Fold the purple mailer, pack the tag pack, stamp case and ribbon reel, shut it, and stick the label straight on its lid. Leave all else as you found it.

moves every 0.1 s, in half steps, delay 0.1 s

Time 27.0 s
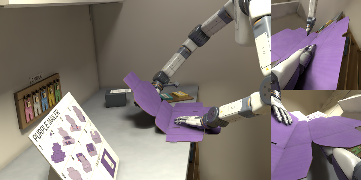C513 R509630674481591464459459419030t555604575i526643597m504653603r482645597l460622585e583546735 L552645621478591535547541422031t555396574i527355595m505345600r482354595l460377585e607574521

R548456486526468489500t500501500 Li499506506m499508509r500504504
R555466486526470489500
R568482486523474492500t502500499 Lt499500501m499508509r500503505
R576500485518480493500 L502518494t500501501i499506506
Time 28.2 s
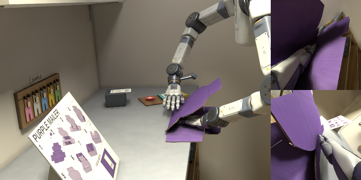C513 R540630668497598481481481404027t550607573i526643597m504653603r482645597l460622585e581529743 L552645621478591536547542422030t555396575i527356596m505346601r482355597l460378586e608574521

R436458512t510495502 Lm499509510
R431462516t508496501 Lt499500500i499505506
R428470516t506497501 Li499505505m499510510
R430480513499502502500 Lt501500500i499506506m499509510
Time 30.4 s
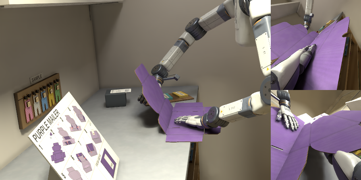C513 R512626673487594468465465413029t555604575i526643597m504653603r482645597l460622585e580537738 L552645621478591536547542422030t555396574i527356597m504347602r482355597l460378585e608574521

R498502503t502500500 Li499506506r500503504
R503506530505506496500 Lm499512511
R510512563512514494500t501500500
R522518587516518492500 Lm499511511r501504504
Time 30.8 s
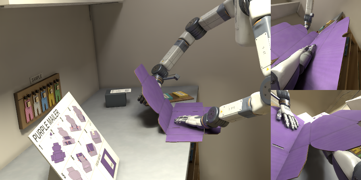C513 R513626677487595470462468413029t555604574i526643597m504653603r482645597l460622585e580536739 L552645621478591536547542422029t555396574i527356597m504347601r482355598l460378585e608574521

R530520590515514494500
R540524587509508494500t501500500 Li499506506r500503503
R544526581504504498500t499501500 Lm499512512
R553528580t499500500 Lr500504504
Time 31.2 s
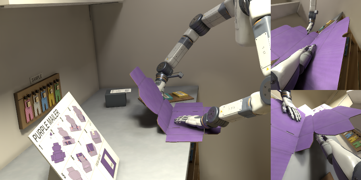C513 R520630695489597479454476414030t557604574i526643597m504653603r482645597l460622585e587532746 L552645621478591536547542422030t555396574i527357597m504347601r482355597l460378585e607574521

R555528576t501500500 Lm499512512
R564524551t501500500e546500522
R569516514500498500500e543494522
R574508498500494500500t499500500 Lr501504504
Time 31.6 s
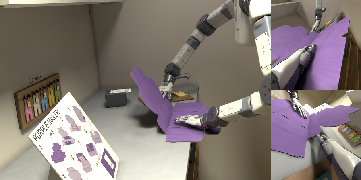C513 R532635707489597479453476415030t557604574i526643597m504653603r482645597l460622585e597534750 L552645621478591536547542422029t555396574i527357597m504347602r482355597l460378585e607574521

R576504499500490500500t501500500
R572502494500484500500t499500500i501500500
R570502477500480500500
R554500455500476497500
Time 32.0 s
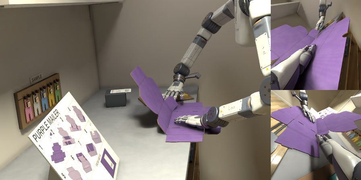C513 R546635706490597479460477411029t556604574i526643597m504653603r482645597l460622585e605532755 L552645621478591536547542422029t555396574i527357597m504347602r483355597l460378585e607574520

R534496438500476497500i502500500 Lr500504505
R514492431500488500500
R507492428500504500500m501501498
R502496431500520500500m502501498 Lr500504504
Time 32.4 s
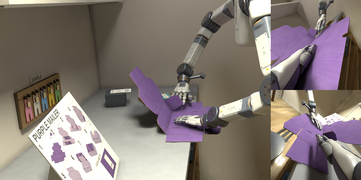C513 R553635696493597478471477407029t555604574i527643597m503653603r482645597l460622585e605531755 L552645621478591536547542422029t555396574i527357597m504347602r482355597l460378585e607574520

R498500433500530500500i499500500
R496510439500536500500
R495516444500536500500m501500500
R498516463500526500500m500501500
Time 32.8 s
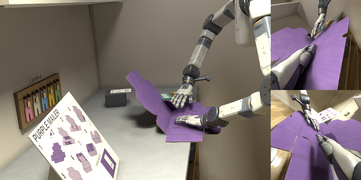C513 R553635681488597480452477416029t555604574i527643597m505653601r482645597l460622585e606534754 L552645621478591536547542422029t555396574i527357597m504347602r482355597l460378585e607574520

Rm499500500
R496496515500492500500
R497486538500474500500 L502520494
R501486556500464500500 L506500495489508494500m499511512
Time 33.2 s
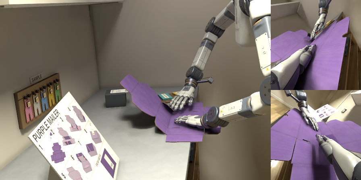C513 R553636680487597480449477417029t555604574i527643597m504653602r483645597l460622585e609538753 L552645621478591536547542422029t555396574i527357597m504347602r482355597l460378585e607574520

R508492566501462498500m500500501 L512476497489518494500r501504504
R516500575500466497500 L506472499490530497500i500505506
R524500578500472497500m500499501 L491482498493536500500i500500501m502509508r500498499
R552494567504490495500m500500499 L475496496495540504500i501496496m502504503r499497497
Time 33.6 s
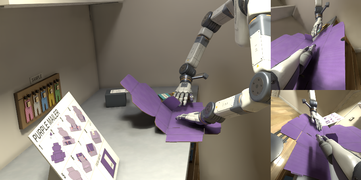C513 R555634693492597478470476408030t555604574i527643597m504654602r482645597l460622585e605530755 L553641621483592535536539415023t555396574i526362603m502355612r483359601l460378585e597570515

R579482552512512491500m500500499 L471500496498540503500i501495495r499497497
R604474535516526489500 L469502494499542504500m502501500r500500499
R606472529514530491500 L469502494499542504500i500499498m502499499r500501500
R608478519510526493500 L468502496498540506500i500498498m502498498
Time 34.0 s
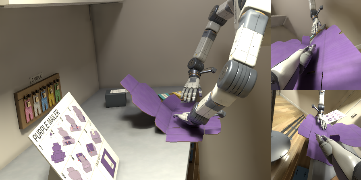C513 R571630703496599485462485409029t555604574i527643597m504653602r482645597l460622585e616522760 L547641620489592538510539409024t555396574i527357597m504357612r482358601l460378585e572560515

R611484508510524493500 L467500498498540506500m502497498r500497495
R612486494509520492500 L470504497499540504500i500498497m500493493e429466542
R609488482507518490500 L472508497499538504500i500498498m499493493
R582492481504512491500 L484512498498526503500m499494493
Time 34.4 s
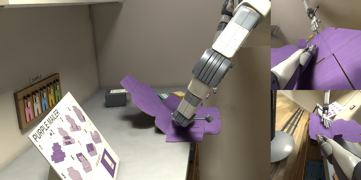C513 R593627704499600492447493415029t555604574i527643597m504653602r482645597l460622585e634514762 L541641619496592540483539409027t555396574i526357598m505351607r483358602l460378585e554551521

R547496488 L493510500499512502500i500499498
R522500494502502497500 L499508502i501498498
R516502495 L499508502
R516500495502502497500 L499506502i500499498
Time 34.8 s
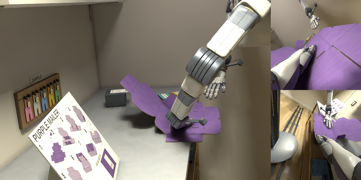C513 R603626702503600495443497418029t555604574i527643597m504653602r482645597l460622585e640511762 L540643619498592539475538411029t555396574i527357598m505347602r483358602l460378585e550550525

R516498495 L500506500i500498498
R518498493500502497500 L500506500i500500499
R518500493500502497500 L500510500
R516500495501502498500 L498510499t499499500r500497496
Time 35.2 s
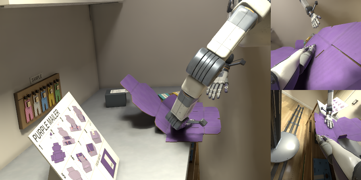C513 R606626701505600495442499418029t555604574i527643597m504653602r482645597l460622585e641511762 L540644619498592540475538411030t555396574i527356597m505346602r483358601l460378585e550550526

R516500495501502498500 L498510499r500497496
R516500495501502498500 L498512499t500500501r500497495
R516500495501502498500 L498514499t501501501i500500499r499497495
R515500494501502498500e514502498 L498514499i500501500r499497495e499502504
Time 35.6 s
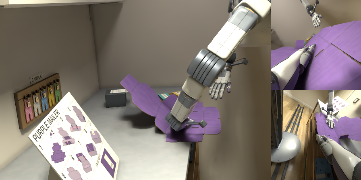C513 R610626700506600496441501419029t555604574i527643597m504653602r482645597l460622585e643510762 L540644619499591541475540412029t555395573i527356596m505346601r483357600l460378585e551551526

R513502490e515506496 L498514499i500501499m500501501r499498495e499502504
R512504487498504499500e518510496 L498514499r500498495e499502504
R512506487500506500500e519512494 L498514499t501502503i501500498r500500498e498502503
R511506488500506500500e519512494 L500514497i501500498m499502503r500500501e500504503
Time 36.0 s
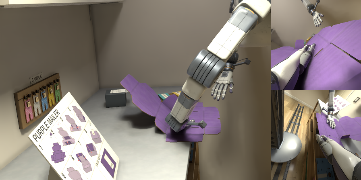C513 R612626698507600496440501420029t555604574i527643597m504653602r482645597l460622585e644511761 L540645620500591541476540412030t555395572i527355593m505345600r482355596l460378585e551552527

R511506488 L500516497i500502501r500502504
R510504487500504500500 Lt502503504m499503504r500501502
R507504488 L498516499i500503503m500503503
R506504489498504499500 L498518499t502504505i500503504m500504504
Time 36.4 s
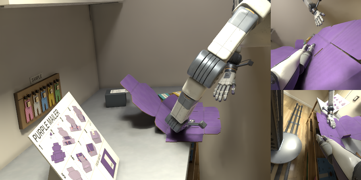C513 R614627695507600496437502422029t555604574i527643597m504653602r482645597l460622585e647513761 L540645620500591542476540412029t555394572i527355592m504345600r482355597l460378585e551552527

R508506489498504499500 L498520499
R508506489 Li500503505m500504505
R507506488501504498500 L500522497t502504506
R508504486 Lt501504506m499504505
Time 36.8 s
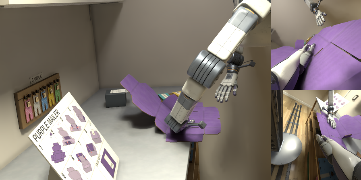C513 R616628693507600496436501423029t555604574i527643597m504653602r482645597l460622585e649515760 L540645620501591542476541412029t555395572i527355594m505345600r482355597l460378585e551553527

R508516466497510500500 L498524496t502505506i499503505
R508536436496520502500 L498524496m500504505
R504550411493530502500 Lt501505507
R500552400493534502500 Lt501505508i499505506m499504504
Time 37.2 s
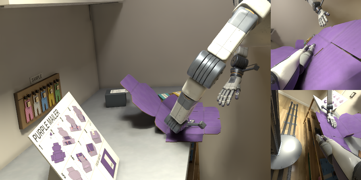C513 R618633684507600493429500430029t555604574i527643597m504653602r482645597l460622585e654522757 L540645620501590543476542412030t555395572i527355595m505346601r482355597l460378585e551553527

R496550402493536502500 Lt502505508m499503503
R494550401494536505500 Lt501505508i500505506m499503503
R493550402492538507500 Lt502506508i500505506m500504505
R492546407492538507500 Lt503505506
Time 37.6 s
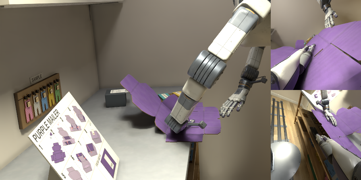C513 R618643664502599487414495449029t555604574i527643597m504653602r482645597l460622585e670544741 L540645620501590543476542412029t555395573i526356596m503346602r482355598l460378585e551553527

R486542409492534507500 Lt503506508
R473534412494528508500 Li501504505m500505504
R448522419495520506500 Lt503507508i501505506m500505505
R425506426 Lt504505506i501506506m501503503
